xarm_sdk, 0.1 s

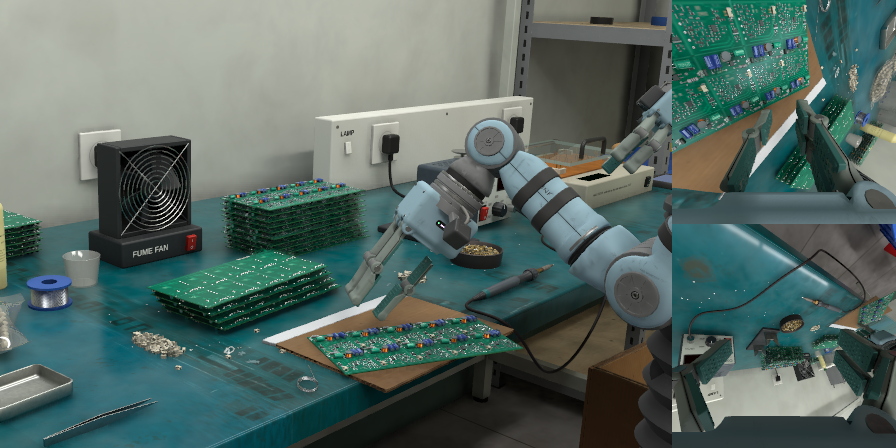R 437 -234 153, 43 53 -73, -55 79 26, 120. L 484 288 46, 38 46 -80, 46 66 60, 31. Camera -162 1078 401, 65 -72 -25, -74 -68 4
right.set_servo_cartesian([437.3, -234.0, 152.8, 160.3, 39.4, -158.2])
right.set_gripper_position(850)
left.set_servo_cartesian([483.9, 287.6, 46.4, 143.3, 2.0, 143.3])
left.set_gripper_position(216)

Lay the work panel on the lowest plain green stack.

right.set_servo_cartesian([436.9, -234.0, 153.1, 160.3, 39.4, -158.2])
left.set_servo_cartesian([470.2, 285.3, 60.2, 139.2, 4.9, 136.6])
left.set_gripper_position(238)
